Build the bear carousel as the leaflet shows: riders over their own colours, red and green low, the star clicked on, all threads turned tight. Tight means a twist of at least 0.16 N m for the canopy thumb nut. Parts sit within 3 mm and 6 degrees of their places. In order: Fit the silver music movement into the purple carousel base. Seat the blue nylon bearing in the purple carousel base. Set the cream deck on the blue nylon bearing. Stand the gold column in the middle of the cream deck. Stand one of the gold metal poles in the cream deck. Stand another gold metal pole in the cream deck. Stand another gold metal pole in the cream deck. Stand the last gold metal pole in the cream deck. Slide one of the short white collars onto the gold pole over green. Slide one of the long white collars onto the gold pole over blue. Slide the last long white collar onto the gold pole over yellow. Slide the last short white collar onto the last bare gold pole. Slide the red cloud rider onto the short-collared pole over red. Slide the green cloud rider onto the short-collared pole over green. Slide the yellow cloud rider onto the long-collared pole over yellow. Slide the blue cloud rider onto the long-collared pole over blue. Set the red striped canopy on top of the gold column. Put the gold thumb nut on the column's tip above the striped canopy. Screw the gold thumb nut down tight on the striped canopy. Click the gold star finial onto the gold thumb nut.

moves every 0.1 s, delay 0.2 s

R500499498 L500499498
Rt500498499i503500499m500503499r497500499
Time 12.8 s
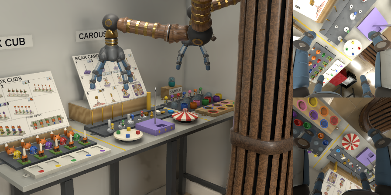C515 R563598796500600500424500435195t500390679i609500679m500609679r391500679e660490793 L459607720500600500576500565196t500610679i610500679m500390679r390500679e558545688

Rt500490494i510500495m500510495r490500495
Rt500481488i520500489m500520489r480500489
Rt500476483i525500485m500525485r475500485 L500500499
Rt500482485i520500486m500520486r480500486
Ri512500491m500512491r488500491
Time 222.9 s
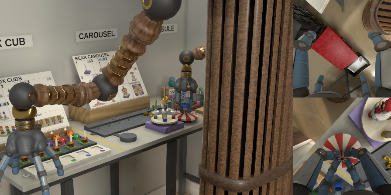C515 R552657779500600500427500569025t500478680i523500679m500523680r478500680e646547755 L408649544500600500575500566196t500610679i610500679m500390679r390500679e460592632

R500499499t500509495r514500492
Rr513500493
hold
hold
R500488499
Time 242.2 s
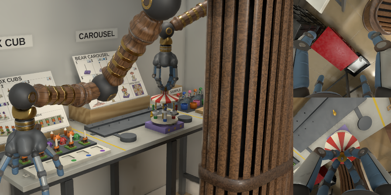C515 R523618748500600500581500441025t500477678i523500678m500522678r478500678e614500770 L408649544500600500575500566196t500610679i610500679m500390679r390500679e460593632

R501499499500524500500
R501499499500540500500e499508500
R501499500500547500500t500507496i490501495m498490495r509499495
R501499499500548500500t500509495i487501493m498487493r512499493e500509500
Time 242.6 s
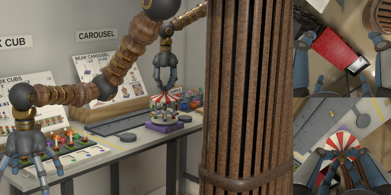C515 R523619748500600500570500429023t500479678i522499678m501521678r480501677e614502770 L408649544500600500575500566196t500610679i610500679m500390679r390500679e460592632

R501499499500548500500t500510494i486501492m498485492r514498492
R501499499500547500500m498486492
R501499499500547500500i486501493e502511500
R501499499500547500500
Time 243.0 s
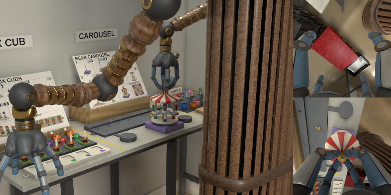C515 R523619748500600500505500400022t500479678i522499677m501520678r480501677e616505770 L408649544500600500575500566196t500610679i610500679m500390679r390500679e460593632

R501498499500548499500e500510500
R501498499500548500500
R501499498500547500500
R501499498500547500500e501513499
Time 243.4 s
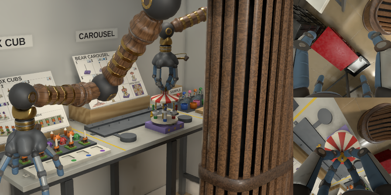C515 R523619748500600500437500423022t500479678i522499677m501520677r480500677e618510770 L408649544500600500575500566196t500610679i610500679m500390679r390500679e460592632

R501498498500547500500
R501498498500547500500e503512499
R501499498500548500500
R501499498500548500500
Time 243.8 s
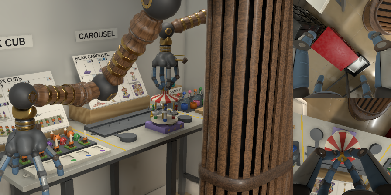C515 R523619749500600500401500484022t500479678i521499677m500520677r480500677e620516769 L408649544500600500575500566196t500610679i610500679m500390679r390500679e460592632

R501498498500547500500e502514498
R501498498500547500500
R500499498500547500500e502514498
R500499498500547500500
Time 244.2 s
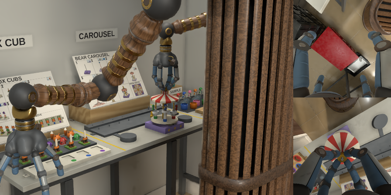C515 R523619749500600500416500555022t500479678i521500677m500521677r480500677e622522768 L408649544500600500575500566196t500610679i610500679m500390679r390500679e460592632

R500498498500547500500
R500498498500547500500e500518496
R500499498500548500500
R500499498501548500500m499486493r514497492e501517496
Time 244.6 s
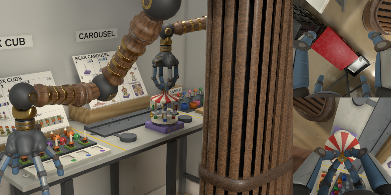C515 R523619748500600500474500597022t500479678i521500677m500521677r480500677e624530767 L408649544500600500575500566196t500610679i610500679m500390679r390500679e460592632

R500498499501547500500
R500499499500547500500e500519495
R500499499500545500500t500508496i489500494m499489494r511498493
R500498499501529500500t500503499i496500498m500496498r504499498
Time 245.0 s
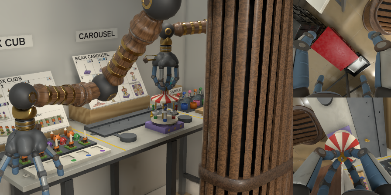C515 R523619748500600500545500589022t500479678i521500677m500521678r480500677e626538765 L408649544500600500575500566196t500610679i610500679m500390679r390500679e460592632

Rt500499500i501500500m500501500r499500500
R500499499500501500500t500499500i501500500m500501500r499500500
R500499499t500498500i502500500m500502500r498500500
Rt500498500i502500500m500502500r498500500
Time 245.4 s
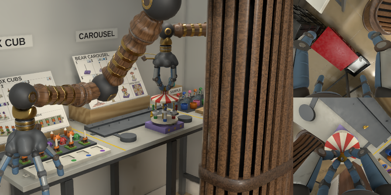C515 R523619748500600500579500561024t500478678i522500678m501522678r479500677e626543763 L408649544500600500575500566196t500610679i610500679m500390679r390500679e460593632

Rt500495500i505500500m500506500r495500500
Rt500489500i511500501m500512500r488500501
Rt500488501i512500501m500513501r487500501
Rt500490501i510500501
